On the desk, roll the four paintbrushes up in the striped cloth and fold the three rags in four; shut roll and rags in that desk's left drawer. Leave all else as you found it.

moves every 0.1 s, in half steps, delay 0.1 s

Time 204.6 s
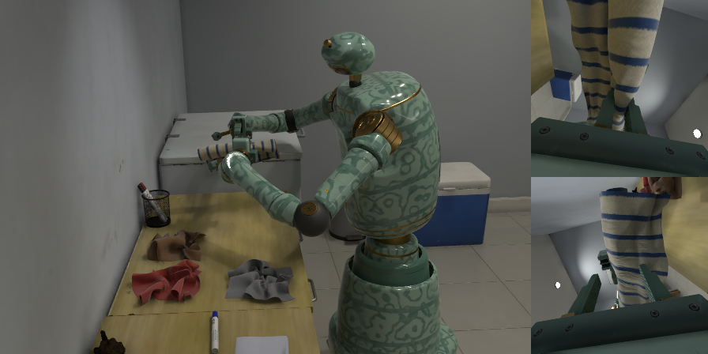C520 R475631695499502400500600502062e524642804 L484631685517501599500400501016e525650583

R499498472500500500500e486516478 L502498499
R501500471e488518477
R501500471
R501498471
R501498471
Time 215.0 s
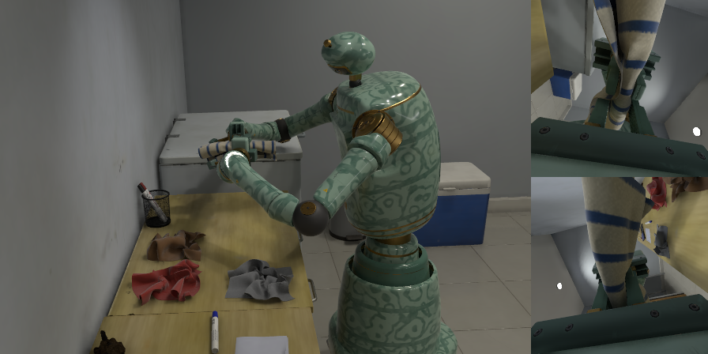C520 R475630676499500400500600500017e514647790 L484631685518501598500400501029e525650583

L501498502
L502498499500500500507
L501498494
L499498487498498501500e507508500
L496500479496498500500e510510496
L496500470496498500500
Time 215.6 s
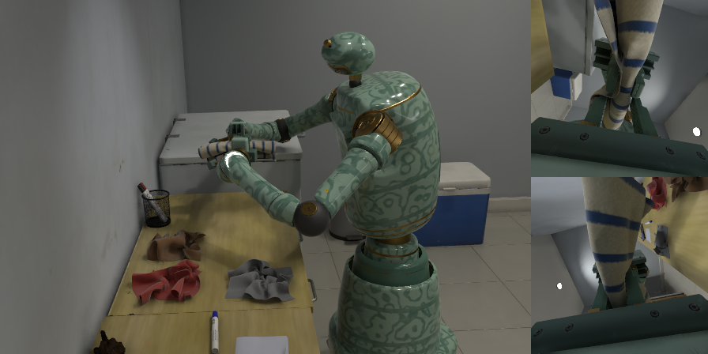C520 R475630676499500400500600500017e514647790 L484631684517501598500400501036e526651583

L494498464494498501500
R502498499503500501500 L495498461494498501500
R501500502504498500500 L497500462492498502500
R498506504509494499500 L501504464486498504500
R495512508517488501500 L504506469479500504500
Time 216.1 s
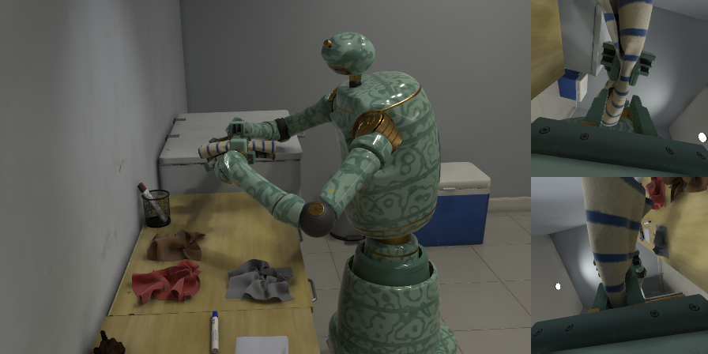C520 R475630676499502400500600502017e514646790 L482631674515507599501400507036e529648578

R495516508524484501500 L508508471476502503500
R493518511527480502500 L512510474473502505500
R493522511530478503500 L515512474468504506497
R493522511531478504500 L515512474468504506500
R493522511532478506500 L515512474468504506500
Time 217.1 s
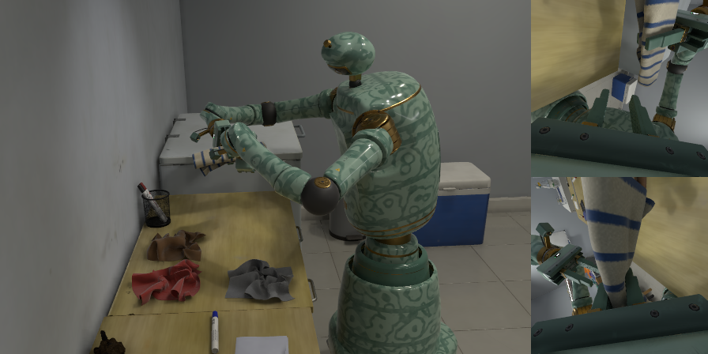C520 R470642681531550419482586547017e500627780 L488637659515558580511418557033e530629568

R493520511529478513500 L515512474469504507500
R493522511528478515500 L516512476471508506500
R493522511527478516500 L515510479475512506500
R493520511527478516500 L515508482477518505500
R492520510525478518500 L514508484480524505500
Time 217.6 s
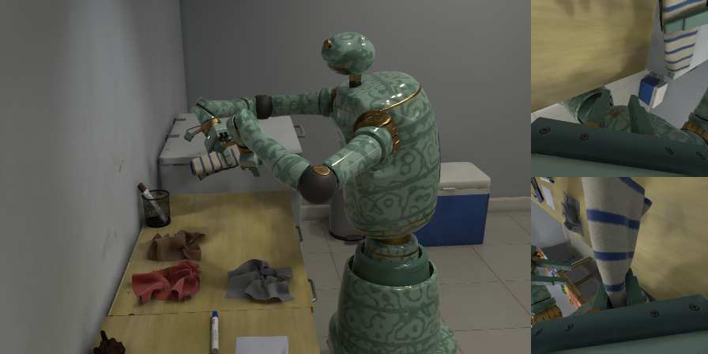C520 R468648684537573442460568561017e495618770 L492641653515578561519437575030e528622567

R490522511525478518500 L514508484483530506500
R488522512523478519500 L515508486485532507500
R485520509523478521500 L515506486486532508500
R484520508521478522500 L515506486486532508497
R482520509521478522500 L515506486486532508500
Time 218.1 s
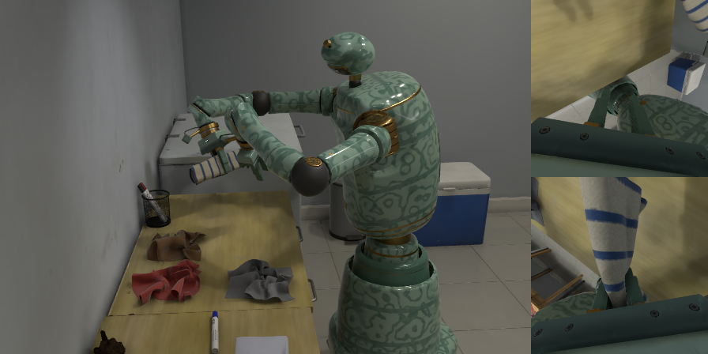C520 R465655687532589468437545563017e493613761 L495643648524587542543451576030e524618570

R480520510521476522500 L513508487488532507500
R479520508519476523500 L515508486489532509500
R479520508517478524500 L514508484488532512500
R480520510516478526500 L515506486488532512500
R480520510514478527500 L515506486491532512500
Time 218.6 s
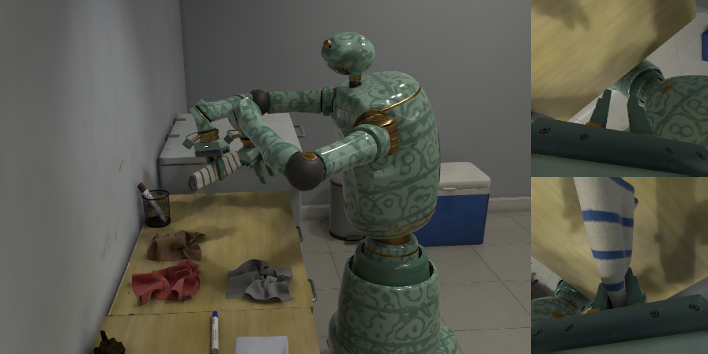C520 R459661689515598491417518553017e492611754 L499646644526594524569465564027e521615572

R479522508514476527500 L515508486491532512500
R481522507513476525500e500504500 L514508484491530512500
R481520507511478526500 L513506487492530514500
R479518508510478527500 L513506487493532516497
R480522510509476530500 L515506486493532516500
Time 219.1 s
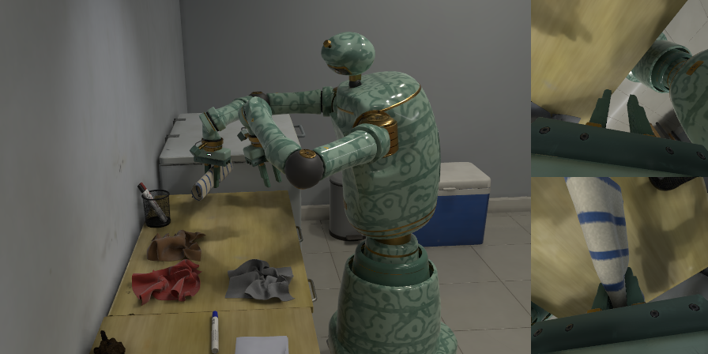C520 R453667691491600504407491535017e492613754 L502648641519598509588479543027e521614572

R480522510508476528500 L515508486495530515500e511494491
R480522510506478529500 L514508484497532514500
R479520508504478530500 L514506484497532514500
R479522508504476530500 L515508486498532515500
R484516508503482524500 L511506491498524513500
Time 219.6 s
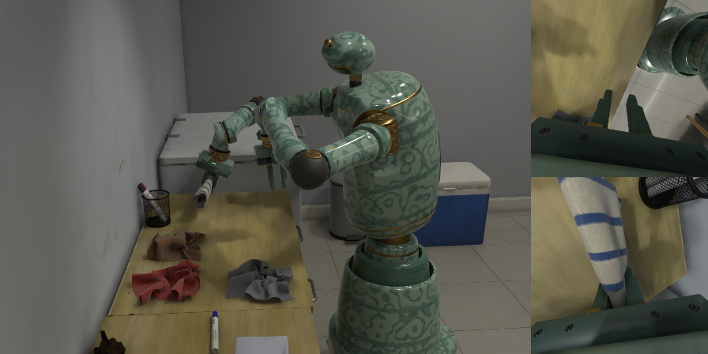C520 R447673694463593505408463513017e493619759 L506650637506600500599494514024e524614570

R493506504 L506502494499512506500
R500500500501498502500
hold
hold
hold
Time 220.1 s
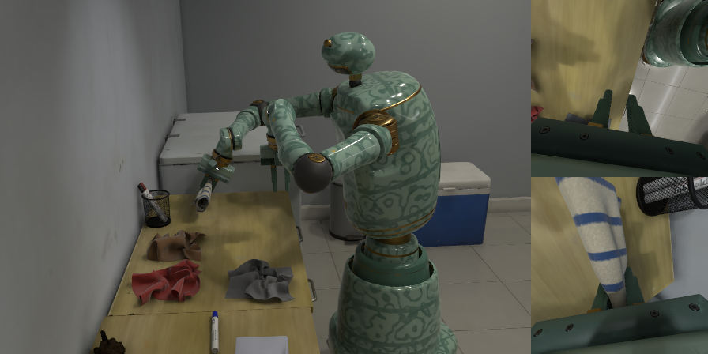C520 R445676694453588503412453505017e494622761 L507651635500600499600500503024e525615568

hold
R494508501501496509500
R485516502501494516500
R482520504500494519500
R482520504500494519500
R483518503500494519500
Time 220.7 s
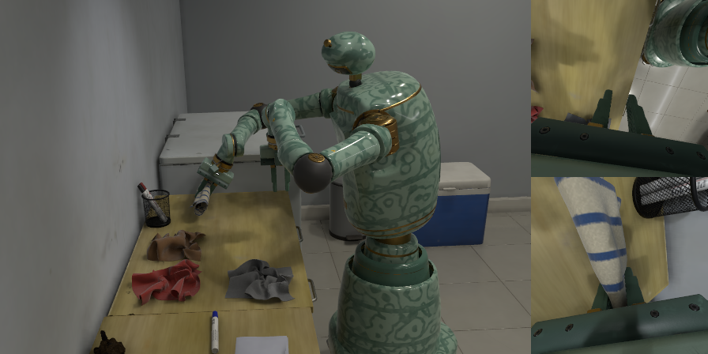C520 R441679695444583501417444501017e495625763 L507651635500600499600500503024e525615568

R485516502501494516500
R487512501499494514500
R487508501500496512500
R489508502500498512500
R491506501499498510500
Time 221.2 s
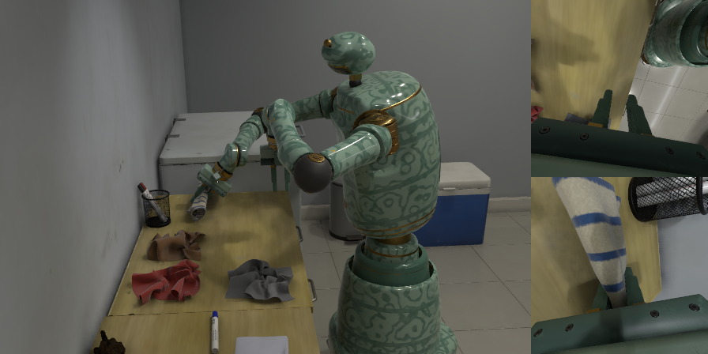C520 R437683695433574498426433498017e496630764 L507651635500600499600500503024e525615568

hold
hold
R500498500
hold
hold
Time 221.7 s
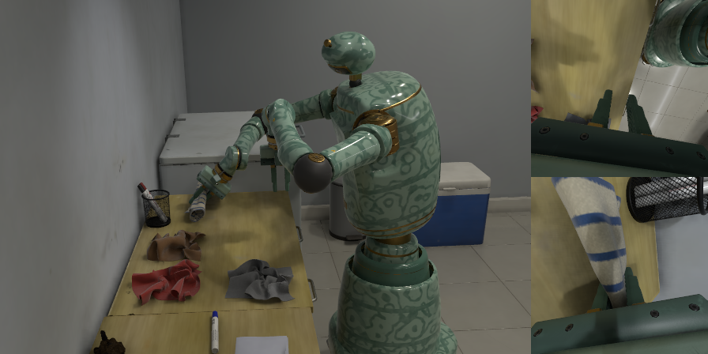C520 R436684695431572498428431498017e496631765 L507651635500600499600500503024e525615568

hold
R503496501501500502510
R503494501501500502509
R500494500500500500500
R500494500500500500509
R502494499
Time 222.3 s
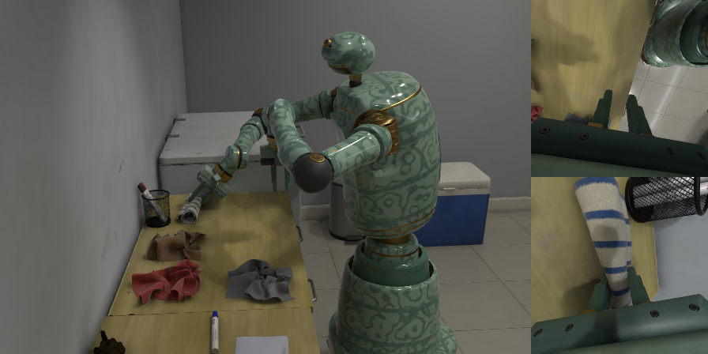C520 R436683695431572498428431497031e496631765 L507651635500600499600500503024e525615568

R503492501499500498508
R503490501
R503490501501500497509
R504490500
R506490499
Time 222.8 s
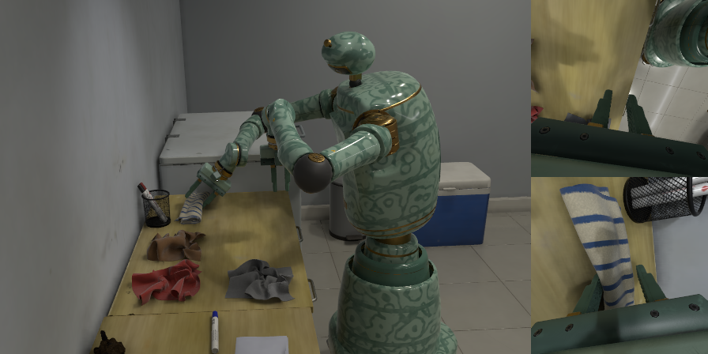C520 R436681695432573498427432497052e496630765 L507651635500600499600500503024e525615568

R510490501501500497500
R515488502500500496500
R519484500500500496500
R519484500501500494503
R522484501500500493500
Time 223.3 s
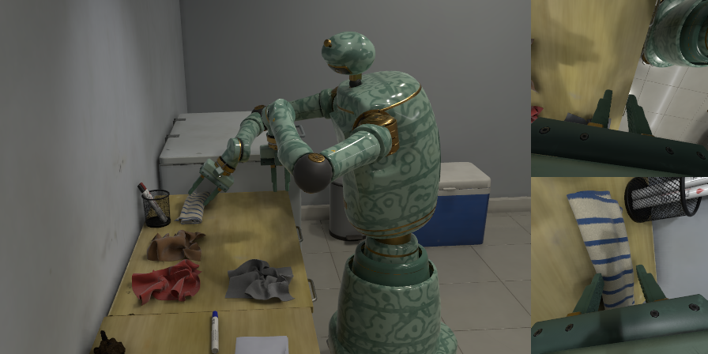C520 R440678695434575498425434497052e496628766 L507651635500600499600500503024e525615568

R522484501500500493500
R522482501500500493500
R521480499500500493500
R524476497501500490500
R527470495500502488497
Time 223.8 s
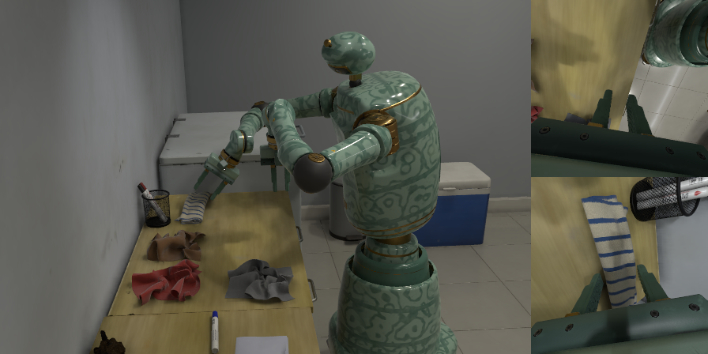C520 R446673696439580498421439497055e496625767 L507651635500600499600500503024e525615568

R529466494501502486500
R528466492501500486500
R532468492499500484500
R535470492499500484496
R539474490501500486500
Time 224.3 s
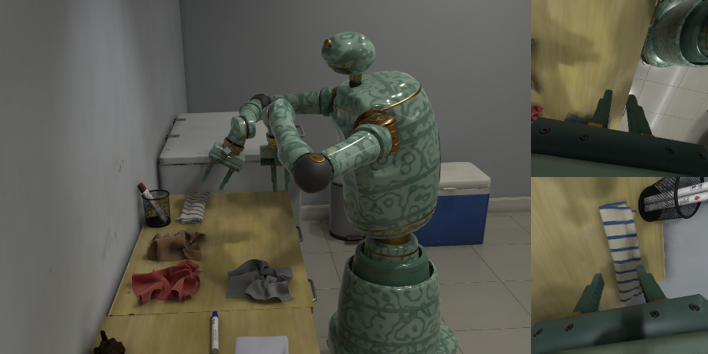C520 R454665694451587498413451497048e494618766 L507651635500600499600500503024e525615568

R544480487501500486496
R548484487501500486500
R550486486501500486497
R550486486501500486500
R550486486501500486497
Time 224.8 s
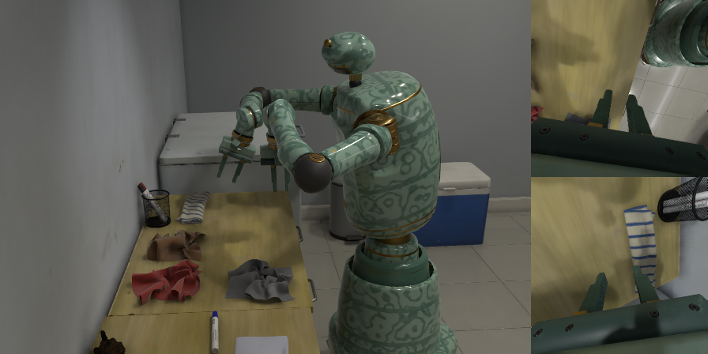C520 R466660690463593499407463497041e493611764 L507651635500600499600500503024e525615568

R553486486501500486500
R553486486501500486500
R551486487501500486500
R550486486501500486496
R552488485499500484500
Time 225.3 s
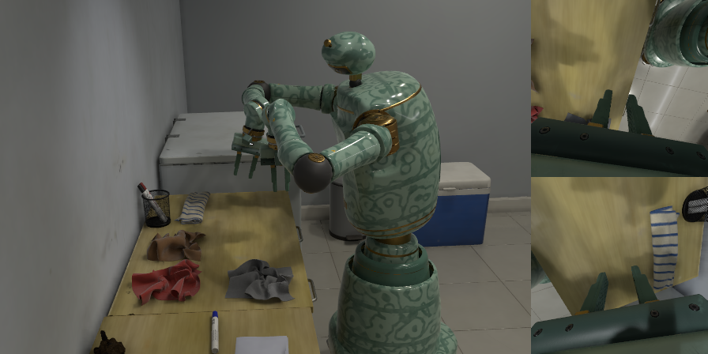C520 R480657687476597499403475496034e493604761 L507651635500600499600500503024e525615568

R552486485501500486496
R553486486501500486500
R553486486501500486497
R551488487501500486500
R552486485499500484497
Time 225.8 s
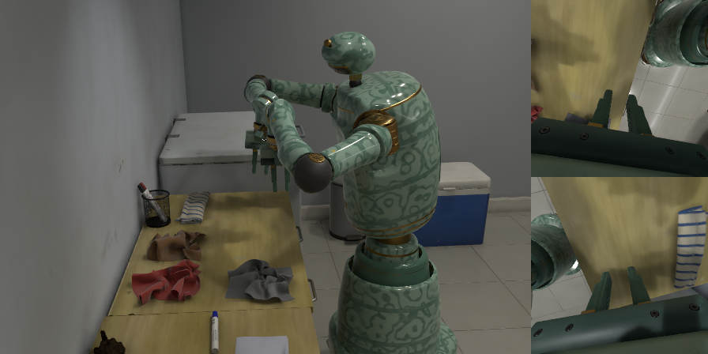C520 R495653683489599500401489496027e493598756 L507651635500600499600500503024e525615568

R552486485499500484500
R548488487501500486500e499494484
R531492493e500498488
Re500500496
hold
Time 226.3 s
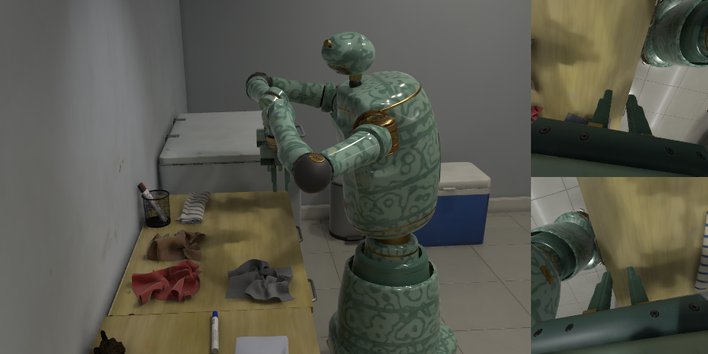C520 R505650680500600500400500496024e493596752 L507651635500600499600500503024e525615568

hold
hold
B500504500
B500512500
B500522500
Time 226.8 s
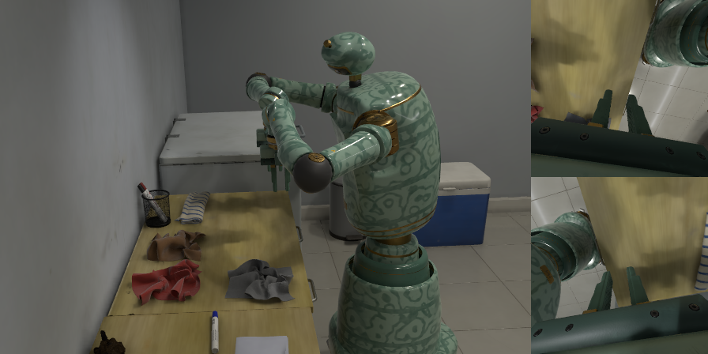C520 R505650680500600500400500496024e493596751 L507651635500600499600500503024e525615568

B501530500
B501537499
B501543499
B501549499
B501554500
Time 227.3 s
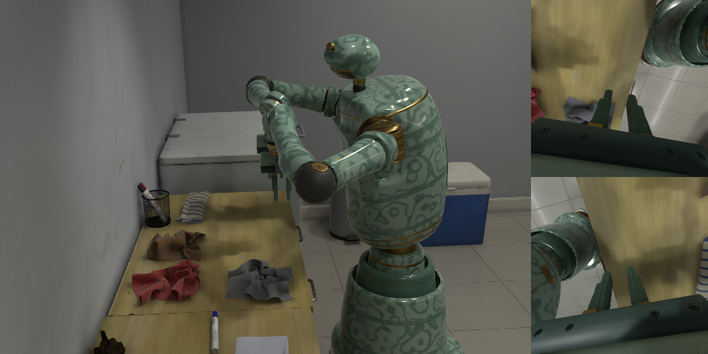C520 R506650660500600500400500496024e494596734 L508651615500600499600500503024e525616551

B501558500
B501560500
B501560499
B501559499
B501556499
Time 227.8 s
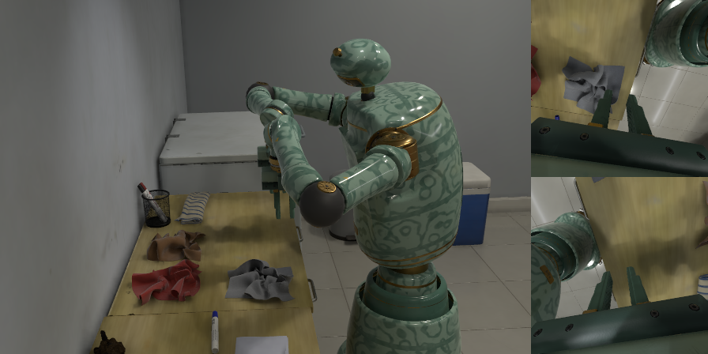C520 R506650628500600500400500497024e495596703 L508651583500600499600500502024e526616519

B500554500
B500549500
B501543499
B501537499
B501531500
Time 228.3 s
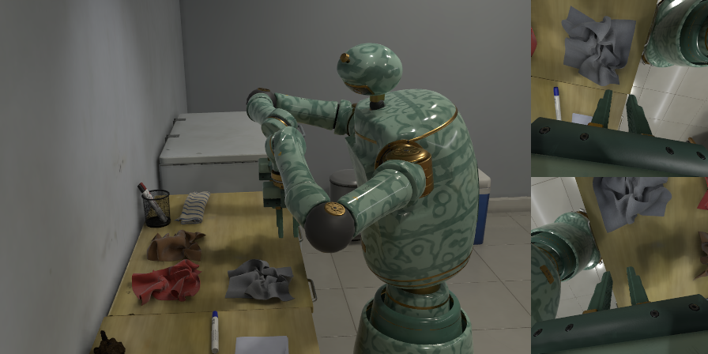C520 R507650601500600500400500497024e496596675 L509651556500600499600500502024e526616491

B500522500
B500513500
hold
hold
hold
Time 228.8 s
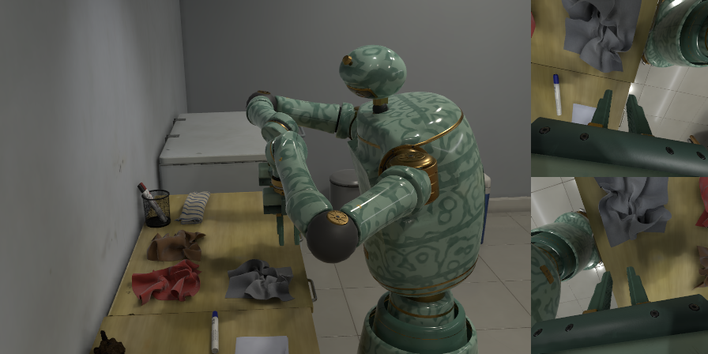C520 R507651593500600500400500497024e496596665 L509651548500600499600500502024e526616481

hold
R502502499 L502502499
R502518496500498500500 L499518503500496500500
R503534493500496500500 L499534506500492500500
R505540492500496500500 L499542506500490500500
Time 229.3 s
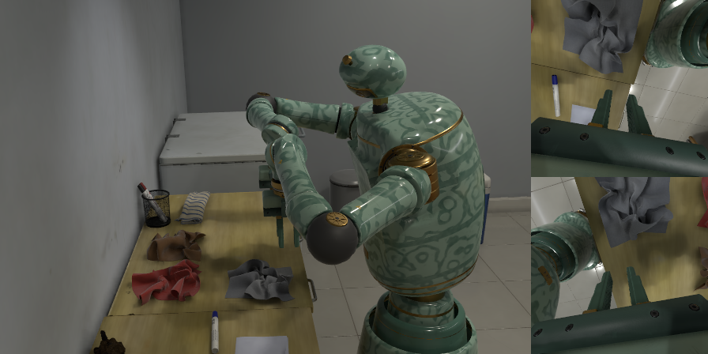C520 R508653593500600500400500496024e496597664 L509654548501600499600500504024e527617481

R505540492500496500500 L498542504501490502500
R505542492500496500500 L498540504501490502500
R504542491500496500500 L499540506500490500500
R502542492500494500500 L497542507500492500500
R503542493 L499542506500492500500
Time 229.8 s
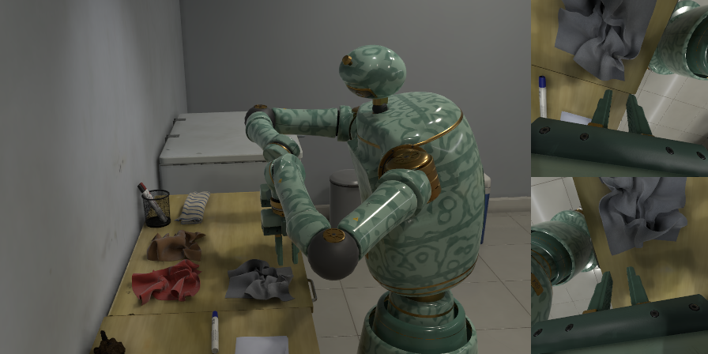C520 R508665590500600501400500492024e494605662 L508665550500600499599500514024e527625482

R505540492498496501500 L498540504501490502500e509538504
R505540492498496501500 L498540504501490502500
R505542492500496500500e502542492 L499542506500490500500
R505542492500496500500 L499542506500490500500
R505540492500494500500 L499542506501492502500
